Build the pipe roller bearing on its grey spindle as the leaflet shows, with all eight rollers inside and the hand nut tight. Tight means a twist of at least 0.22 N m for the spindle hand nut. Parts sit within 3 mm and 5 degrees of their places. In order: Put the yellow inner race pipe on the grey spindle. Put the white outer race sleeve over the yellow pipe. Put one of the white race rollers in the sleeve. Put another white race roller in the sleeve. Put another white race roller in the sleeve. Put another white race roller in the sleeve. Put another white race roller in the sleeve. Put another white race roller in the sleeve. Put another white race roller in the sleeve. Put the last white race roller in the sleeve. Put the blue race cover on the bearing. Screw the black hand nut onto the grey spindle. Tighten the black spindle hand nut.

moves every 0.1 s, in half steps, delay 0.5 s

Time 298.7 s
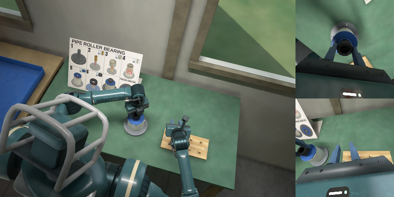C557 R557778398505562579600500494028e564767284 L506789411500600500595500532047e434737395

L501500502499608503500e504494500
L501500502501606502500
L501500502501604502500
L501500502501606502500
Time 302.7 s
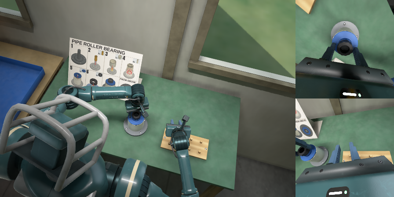C557 R557778398505562579600500494028e564767284 L506790411500600500406500465056e433729398

L500500500500394500500
L500500500499394498500
L500500500501396497500
L499500498502394499500e500516496
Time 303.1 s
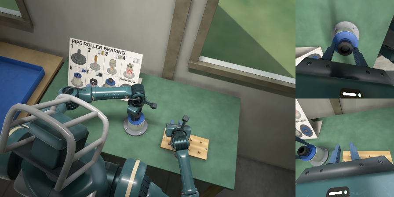C557 R557778398505562579600500494028e564767284 L506790411500600500458500409056e433731397

L499500498500394500500
L500502500499394498500
L501502502501394497500
L500500500502394499500
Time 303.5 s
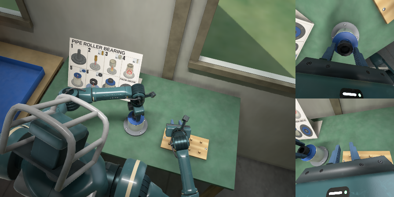C557 R557778398505562579600500494028e564767284 L506790411500600500535500406056e433732397

L502498499502394499500
L502500499499394498500
L499500498499394498500
L498500501500394500500
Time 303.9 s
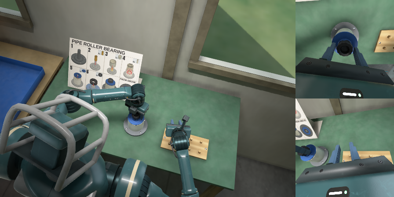C557 R557778398505562579600500494028e564767284 L506790411500600500591500459056e433735396

L500500500502396499500
L500502500502394499500
L500500500499402498500e502518492
L500500500499438498500
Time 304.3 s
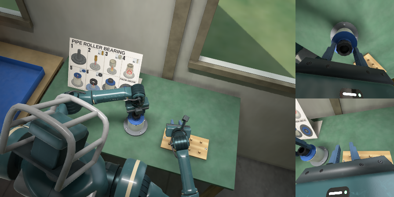C557 R557778398505562579600500494028e564767284 L507790411500600500593500536056e434737395

L500500500500478500500
L500500500
L500500500500500500485
hold
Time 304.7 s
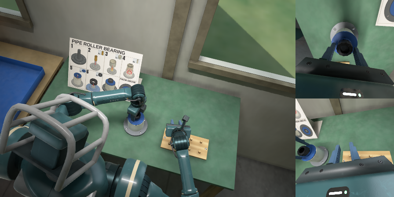C557 R557778398505562579600500494028e564767284 L506790411500600500541500591056e434739394

hold
hold
hold
L500500500500500500493
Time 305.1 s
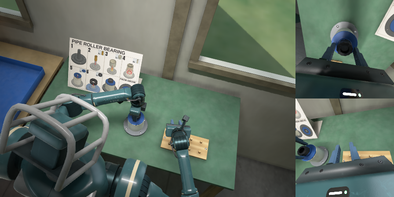C557 R557778398505562579600500494028e564767284 L506790411500600500523500597056e434741394

hold
L500500500500502500504
hold
L500500500500500500500
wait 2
L500500500500544500500
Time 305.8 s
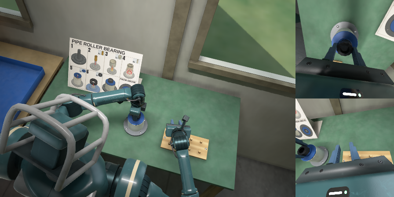C557 R557778398505562579600500494028e564767284 L506790411500600500523500597047e434741394

L500500500501588502500
L500500500501604502500
L501500502499604503500
L501500502499604503500
L501500502501606502500
L501500502500606500500
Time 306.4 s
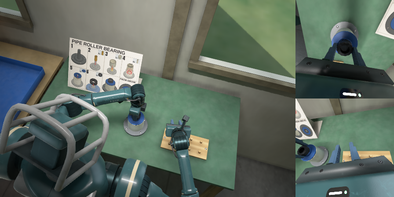C557 R557778398505562579600500494028e564767284 L506790411500600500535500594047e434740394

L501500502499606503500
L501500502501606502500
L501500502501606502500
L501500502501604502500
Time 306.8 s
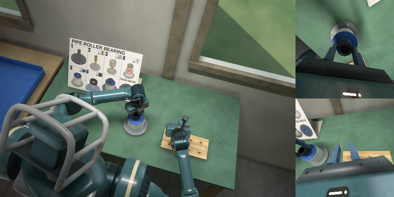C557 R557778398505562579600500494028e564767284 L506790411500600500591500542047e434737395

L501500502501606502500
L501500502501606502500
L501500502501606502500e500498500
L501500502501606502500
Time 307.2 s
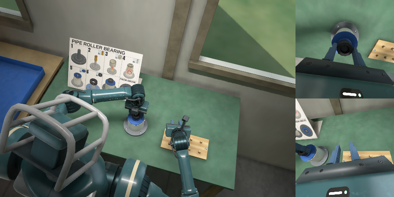C557 R557778398505562579600500494028e564767284 L506790411500600499597500474047e433734396

L501500502501606502500
L501500502501606502500
L501500502501606502500
L501500502501606502500
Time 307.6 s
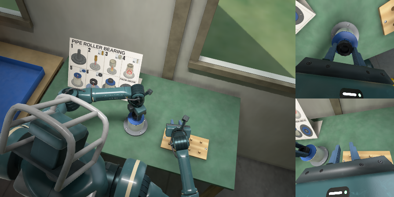C557 R557778398505562579600500494028e564767284 L506790411500600499541499409047e433732397

L501500502501604502500
L501500502501606502500
L501500502499606503500
L501500502499606503500
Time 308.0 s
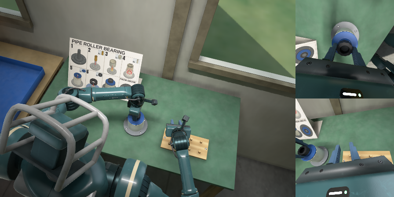C557 R557778398505562579600500494028e564767284 L506790411500600499465499406047e433731397

L501500502499606503500
L501498502499606503500
L501498502501604502500
L501498502501606502500
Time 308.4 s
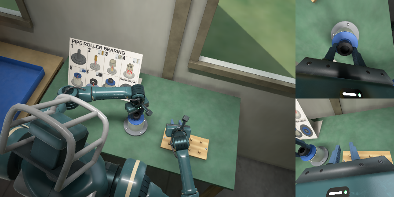C557 R557778398505562579600500494028e564767284 L506790411500600500409500459047e433729398

L501498502501598502500
L501498502501562502500
L499498503501522502500
hold
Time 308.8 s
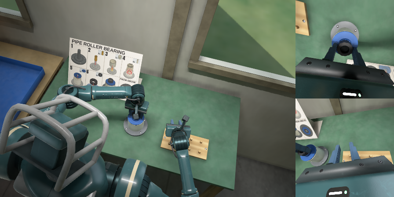C557 R557778398505562579600500494028e564767284 L506790411500600500407500536047e433728398

hold
L499498503503500501510
L499498503503500501509
hold
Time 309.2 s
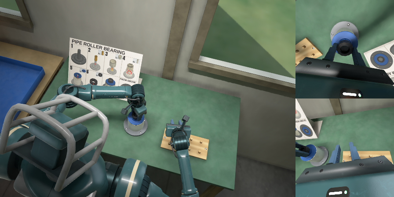C557 R557778398505562579600500494028e564767284 L506790411501600499448501585047e433727398

hold
L501502497500492500500
L502500499500456500500
L500500500499416498500e499512498
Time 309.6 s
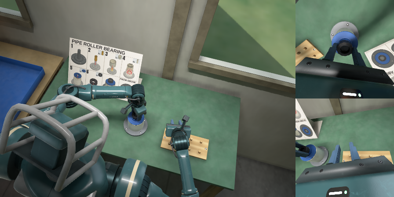C557 R557778398505562579600500494028e564767284 L506790411500600500450501587048e433727398

L500500500499398498500
L499502498499394498500
L500500500502394499500
L500500500502394499500
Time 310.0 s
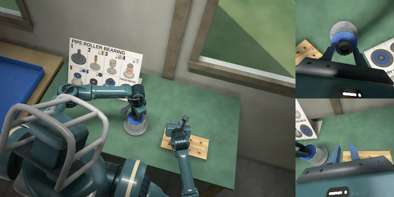C557 R557778398505562579600500494028e564767284 L506790411500600500448500585056e433727398

L500500500501396497500
L500500500501394497500
L500500500499394498500
L500500500499394498500
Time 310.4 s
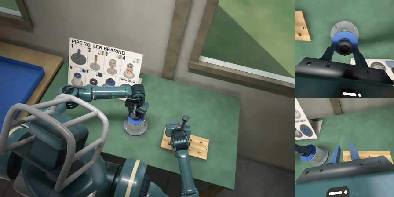C557 R557778398505562579600500494028e564767284 L506790411500600500406500533056e433729398

L500500500502394499500
L500500500502396499500
L501500497499396498500e501514497
L500500500499396498500
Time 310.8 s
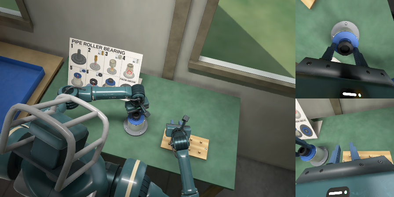C557 R557778398505562579600500494028e564767284 L506790411500600500410500456056e433729398

L500500500501394497500
L500500500502394499500
L500502500502394499500
L500500500499394498500
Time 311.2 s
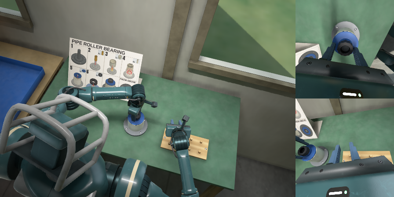C557 R557778398505562579600500494028e564767284 L506790411500600500468500405056e433730397

L500500500499394498500
L500500500502394499500
L501500497502396499500e502516495
L499500498499394498500
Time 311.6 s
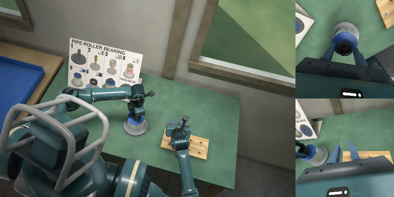C557 R557778398505562579600500494028e564767284 L506790411500600500544500410056e433733397

L500500500499394498500
L500500500500394500500
L500500500502396499500
L500500500502396499500
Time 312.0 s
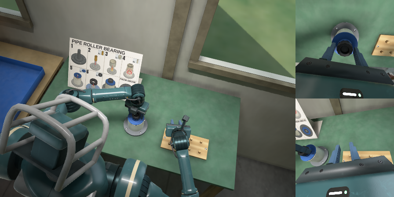C557 R557778398505562579600500494028e564767284 L506790411500600500595500468056e433734396

L500500500499394498500
L500502500499402498500
L500500500500438500500
L500500500500478500500
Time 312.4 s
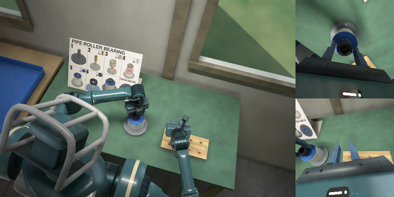C557 R557778398505562579600500494028e564767284 L506790411500600500589500546056e434737395

hold
L500500500500500500482
L500500500
hold
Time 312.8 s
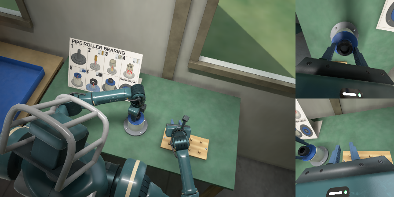C557 R557778398505562579600500494028e564767284 L506790411500600500533500594056e434740394

hold
hold
hold
L500500500500544500500
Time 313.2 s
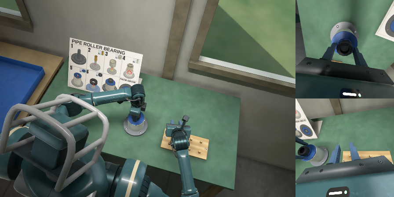C557 R557778398505562579600500494028e564767284 L506790411500600500523500597050e434740394

L500500500501588502500
L501500502501604502500e499490503
L501500502501604502500
L501500502501604502500
L501500502499606503500
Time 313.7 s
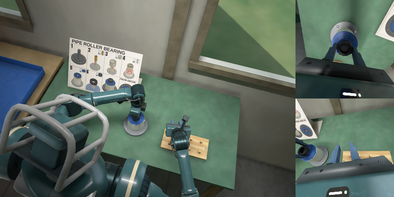C557 R557778398505562579600500494028e564767284 L506790411500600500527500596047e434740394

L501500502499606503500
L501500502499606503500
L501500502501604502500
L501500502501604502500
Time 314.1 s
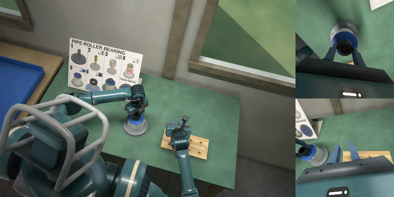C557 R557778398505562579600500494028e564767284 L506790411500600500586500551047e434738395

L501500502501606502500
L501500502501606502500
L501500502502606504500
L501500502502604504500e504496498
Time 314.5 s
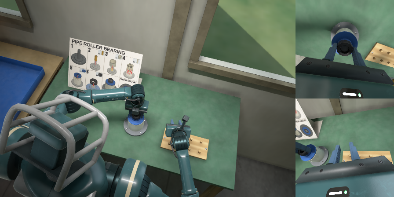C557 R557778398505562579600500494028e564767284 L506790411500600499597499475047e433735396

L501500502501604502500
L501500502501604502500
L501500502501606502500
L501500502501606502500
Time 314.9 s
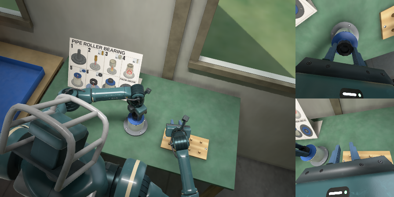C557 R557778398505562579600500494028e564767284 L506790411501600499551499414047e433733397

L501500502501606502500
L501500502501600502500
L501500502501584502500
L501500502500564500500
